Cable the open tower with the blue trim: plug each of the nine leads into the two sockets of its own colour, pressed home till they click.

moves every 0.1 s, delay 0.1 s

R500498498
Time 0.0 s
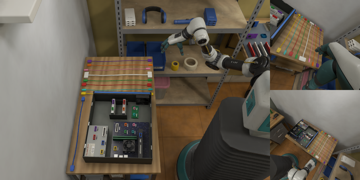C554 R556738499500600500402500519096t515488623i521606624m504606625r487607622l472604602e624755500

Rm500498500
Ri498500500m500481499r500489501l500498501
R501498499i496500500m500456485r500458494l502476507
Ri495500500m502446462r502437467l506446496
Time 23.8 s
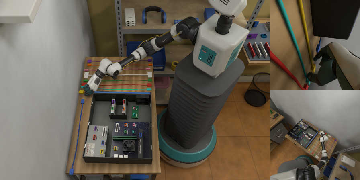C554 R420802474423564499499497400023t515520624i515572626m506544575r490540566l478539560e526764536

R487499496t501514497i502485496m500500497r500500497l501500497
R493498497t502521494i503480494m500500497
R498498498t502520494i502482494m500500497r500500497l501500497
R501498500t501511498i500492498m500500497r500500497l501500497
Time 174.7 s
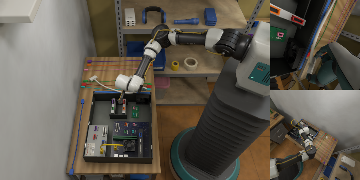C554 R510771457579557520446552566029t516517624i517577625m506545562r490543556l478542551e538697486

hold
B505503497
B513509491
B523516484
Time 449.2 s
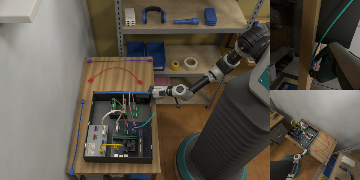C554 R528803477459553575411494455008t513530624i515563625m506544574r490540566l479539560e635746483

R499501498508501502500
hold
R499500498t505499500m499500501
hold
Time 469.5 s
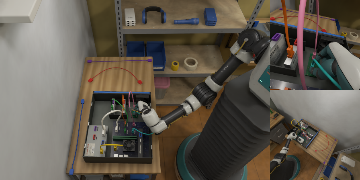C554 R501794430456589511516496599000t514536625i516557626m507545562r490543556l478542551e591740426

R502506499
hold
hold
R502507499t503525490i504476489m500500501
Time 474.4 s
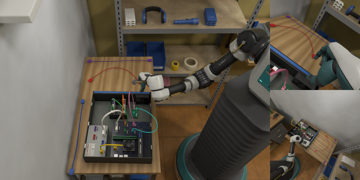C554 R508765460482598506479490597032t515514624i515579625m506544575r490540566l479539560e595745458

R494482539506475484500
R496481534506477485500
R497481528505480487500
R498484520504484490500
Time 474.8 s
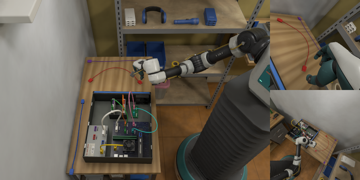C554 R506759477503599511445492583032t515514624i515579625m506544575r490540566l479539560e591736478

R499487513503488493500
R500492506502494496500
hold
hold
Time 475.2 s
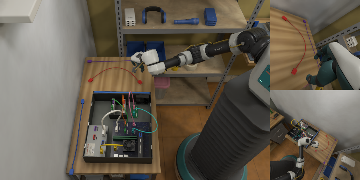C554 R505754484511598517430496572032t515514624i515579625m506544575r490540566l479539560e589730488

R501499499
hold
B500496504
B500490512
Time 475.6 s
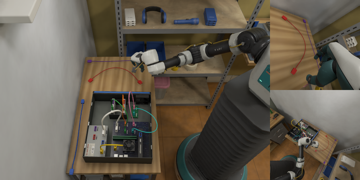C554 R505754484512598517431496572032t515514624i515579625m506544575r490540566l479539560e589730488

B500483521
B501476529
B501468536
B501463543
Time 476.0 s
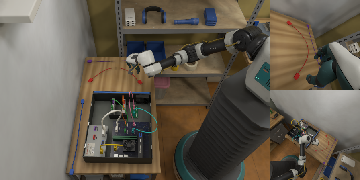C554 R497754480510598518426496567032t515514624i515579625m506544575r490540566l479539560e582730489

B501458549
B502455554
B502453555
B503451558
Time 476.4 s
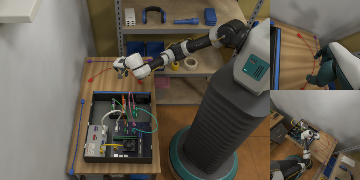C554 R478754472508598519417496556032t515514624i515579625m506544575r490540566l479539560e562730492

B503450558
B503451558
B502454554
B502457551
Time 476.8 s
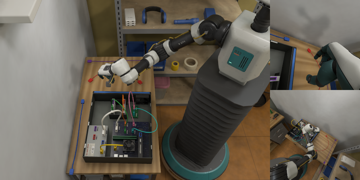C554 R459754458505598520409496541032t515514624i515579625m506544575r490540566l479539560e538730492

B501461546
B501467540
B501473533
B501479525
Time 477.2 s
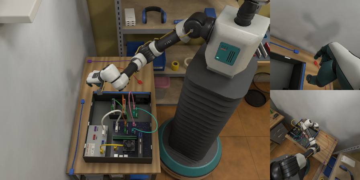C554 R446754445502598521405496529032t515514624i515579625m506544575r490540566l479539560e519731489

B500486517
B500493508
hold
hold
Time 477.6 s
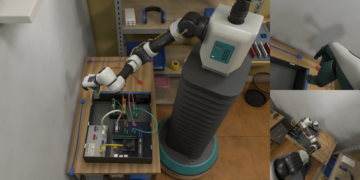C554 R442754440501598521403496525032t515514624i515579625m506544575r490540566l479539560e512731486

hold
hold
hold
R494495504502497499500
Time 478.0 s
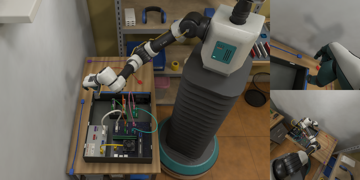C554 R442754440501598521403496525032t515514624i515579625m506544575r490540566l479539560e512730487

R488490509504492497500
R480482515507487496500
R474477520509484495500
R469477524509482495500
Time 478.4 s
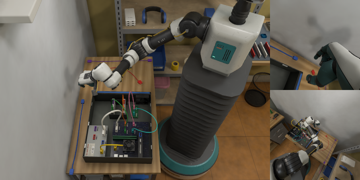C554 R436750445502596528401499512032t515514624i515579625m506544575r490540566l479539560e508725491

R470485524506482495500
R479512517497488498500
R489540508489495502500
R496558503485499503500
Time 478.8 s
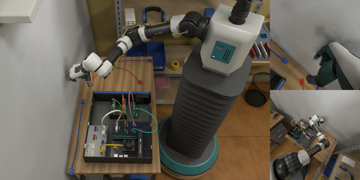C554 R425750453501595531400503492032t515514624i515579625m506544575r490540566l479539560e500709502

R497560502485500504500
R497555501489501503500
R498551500
R499539498498500501500
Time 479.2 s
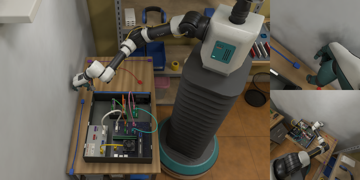C554 R422774454497599515400498492032t515514624i515579625m506544575r490540566l479539560e506716507

R500528498
R501513499
R502504499500500500500
hold
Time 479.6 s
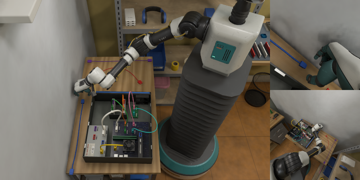C554 R422784454497599514400498492032t515514624i515579625m506544575r490540566l479539560e511725500

hold
R500506501
R498514501
R498522500
R498525499
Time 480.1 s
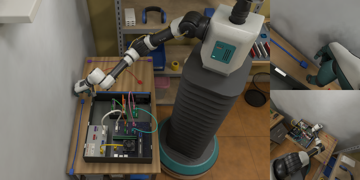C554 R422787454497599514400498492032t515514624i515579625m506544575r490540566l479539560e512727498

R499526499
R500522499
R501516499
R501511500i500501500
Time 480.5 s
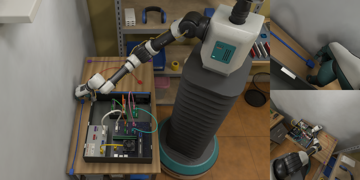C554 R421797453497599514400498492032t515514624i515578625m506544575r490540566l479539560e514732491

R501505499
hold
hold
R501498500
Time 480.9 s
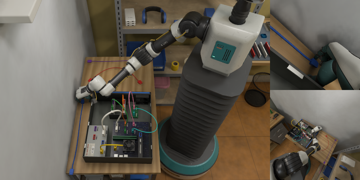C554 R421801453497599514400498492032t515514624i515579625m506544575r490540566l479539560e515733488

Ri499502500
R501499500
hold
R501500500i500501500
Rt500505500i500495500
hold
Ri500495500
R501499500t500505500i500494500
Ri500494500
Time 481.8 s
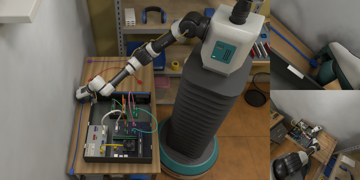C554 R421801453497599514400498492028t514516624i515575626m506544575r490540566l479539560e515733488

Rt500504500i500494500
Rt501505500i500494500
Rt501505500i500494500
Rt501505500i501494500
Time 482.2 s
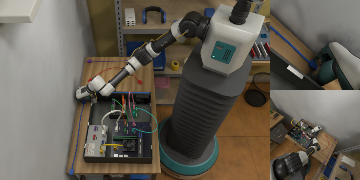C554 R421801453497599514400498492022t514519624i515568626m506544575r490540566l479539560e515733488

Rt501505500i501494500
Rt501506500i501494500
Rt500506500i500494500
Rt500507500i500494500
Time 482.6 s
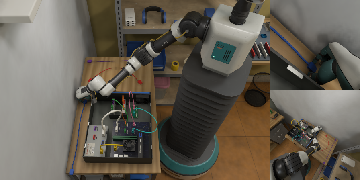C554 R421801453497599514400498492014t515523625i516561626m506544575r490540566l479539560e515733488

Rt500507500i500493500
Rt501505498i501495498
Rt502510497i502491496m500500498r500500498l500500498
R501499500t502515496i503487494m500500497r500500497
